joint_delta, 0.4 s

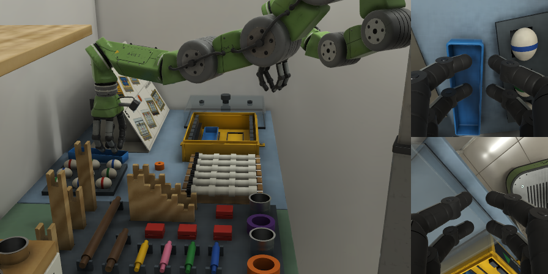R joints 32 -32 86 58 121 147 -77, 392 -391 962, 0 0 -100, -97 24 0, 14, tips 18 -15 147, 18 15 147, -18 15 146, -18 -15 146. L joints -3 40 19 34 38 -114 -36, 660 163 892, 0 0 -100, -22 97 0, 16, tips 18 16 147, 18 -16 146, -18 -16 146, -18 16 146. Torso joints 759. Base. Camera -149 1117 1363, 44 -83 -34, -88 -47 -2

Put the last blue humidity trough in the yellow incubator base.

R500500500500500500500501t500500500i500501500m500500500r500500500 L503521462485477545474499t500500500i500500500m500499500r500500500 B500500500
